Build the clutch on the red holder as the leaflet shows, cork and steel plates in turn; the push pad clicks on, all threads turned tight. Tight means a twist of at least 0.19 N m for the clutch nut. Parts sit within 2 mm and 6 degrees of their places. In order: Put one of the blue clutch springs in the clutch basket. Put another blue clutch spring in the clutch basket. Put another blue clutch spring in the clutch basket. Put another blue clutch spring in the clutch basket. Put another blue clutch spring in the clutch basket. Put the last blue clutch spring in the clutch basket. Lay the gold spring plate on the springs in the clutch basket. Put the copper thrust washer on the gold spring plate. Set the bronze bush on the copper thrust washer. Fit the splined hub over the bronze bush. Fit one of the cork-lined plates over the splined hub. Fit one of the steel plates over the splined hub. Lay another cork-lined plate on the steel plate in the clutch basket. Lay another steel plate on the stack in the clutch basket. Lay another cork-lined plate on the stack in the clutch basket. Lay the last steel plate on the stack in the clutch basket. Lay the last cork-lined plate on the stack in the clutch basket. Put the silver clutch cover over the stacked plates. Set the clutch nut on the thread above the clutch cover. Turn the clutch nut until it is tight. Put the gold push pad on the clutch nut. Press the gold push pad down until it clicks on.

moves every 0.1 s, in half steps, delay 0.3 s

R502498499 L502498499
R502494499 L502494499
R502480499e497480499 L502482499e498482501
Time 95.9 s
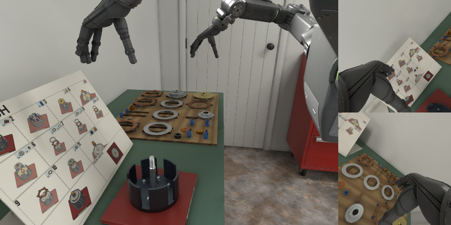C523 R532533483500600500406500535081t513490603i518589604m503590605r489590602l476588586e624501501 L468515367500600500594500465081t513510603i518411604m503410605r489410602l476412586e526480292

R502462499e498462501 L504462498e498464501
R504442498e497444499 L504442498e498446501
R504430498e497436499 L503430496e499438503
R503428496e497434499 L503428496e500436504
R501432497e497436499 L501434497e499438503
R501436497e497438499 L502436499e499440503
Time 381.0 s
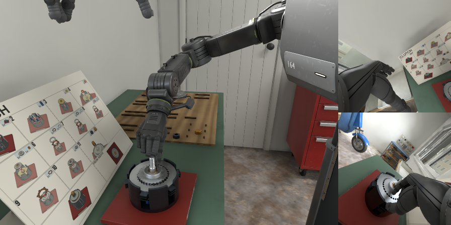C523 R488578369496598483475482405013t512520605i512556606m505537562r492533555l482533550e522528467 L479495324500600500600500506081t513510603i518411604m503410605r489410602l476412586e563459280

Rt500502500
Ri500503500
Ri500502500
hold
R502496500i500501500
R502484500e494486498
R502464502
R503434510500504500500i499500500
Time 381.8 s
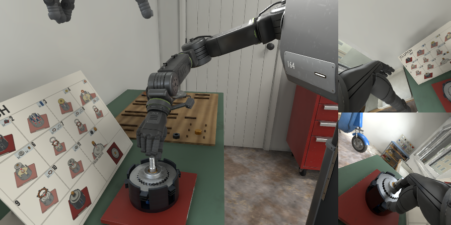C523 R488578370496598483475482405012t513523605i513558606m505537562r492533555l482533550e523528467 L479495324500600500600500506081t513510603i518411604m503410605r489410602l476412586e563459280

R501412524502508500500t500497500i500501500
R501416556502518500500t500491500i500506500
R500436590502530500500
R500464624502542498500
R499484648504550498500
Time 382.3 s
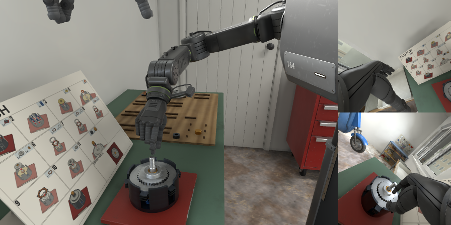C523 R488569371495598483473483405014t513521605i512559606m505537562r492533555l482533550e522523469 L479495324500600500600500506081t513510603i518411604m503410605r489410602l476412586e563459280

R500496660504554498500e581482609
R498502664504556498500e589480605
R498508664504556496500
R498510664504556496500
R498512664504558496500
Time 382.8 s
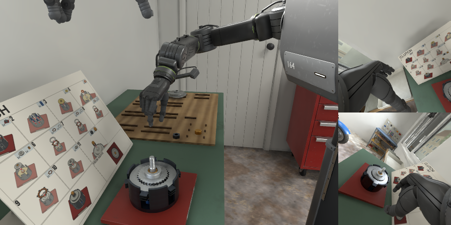C523 R487563396491599487447484417024t513514605i513564606m505537562r492533555l482533550e532518488 L479495325500600500600500506081t513510603i518411604m503410605r489410602l476412586e563459280

R498512664504558496500
R498514664504558496500
R498514664504556496500
R498516664504556496500
R498518664504556496500
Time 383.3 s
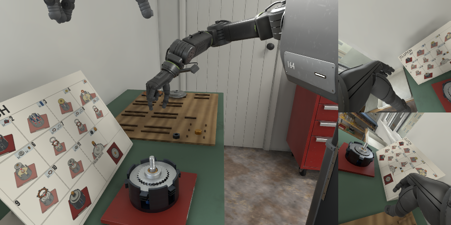C523 R486565428490599492419487443024t513514605i513564606m505537562r492533555l482533550e551515505 L479495325500600500600500506081t513510603i518411604m503410605r489410602l476412586e563459280

R496518663504556496500
R496520663504556496500
R496520663504556496500
R498522664502556496500
R498522662502556496500
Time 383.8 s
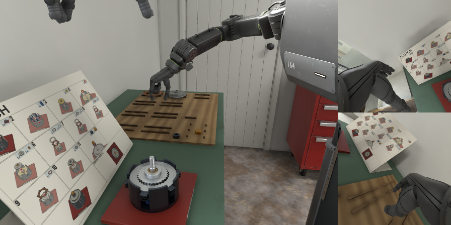C523 R485568460491600497403491476024t513514605i513564606m505537562r492533555l482533550e568510513 L479495325500600500600500506081t513510603i518411604m503410605r489410602l476412586e563459280

R498524662500556496500
R496524663500556496500
R496526663500556496500
R496526663500556496500
R496526663500556496500
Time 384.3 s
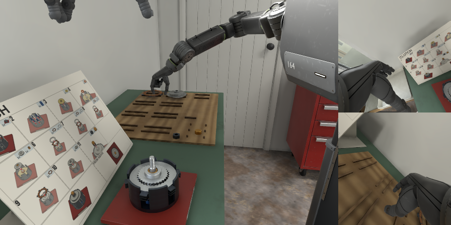C523 R484573492494600500401494514024t513514605i513564606m505537562r492533555l482533550e576506515 L479495325500600500600500506081t513510603i518411604m503410605r489410602l476412586e563459280

R496528663500556496500
R496528661500556496500
R498528656500556496500e451522489
R497526646500552496500
R497518618500542498500
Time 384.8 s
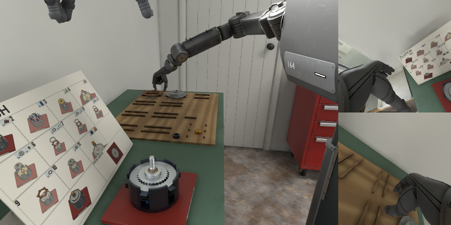C523 R483578524498600500413498549024t513514605i513564606m505537562r492533555l482533550e576507515 L479495325500600500600500506081t513510603i518411604m503410605r489410602l476412586e563459280

R497512586502530498500
R499506548502518500500
R499502522
hold
hold
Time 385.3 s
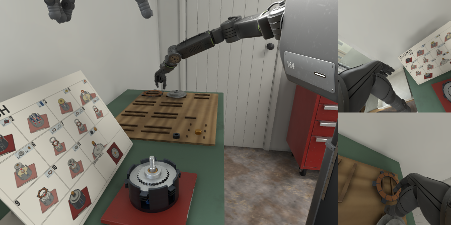C523 R483583548500600499430500571024t513514605i513564606m505537562r492533555l482533550e567511513 L479495325500600500600500506081t513510603i518411604m503410605r489410602l476412586e563459280

hold
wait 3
R502498494
hold
hold
hold
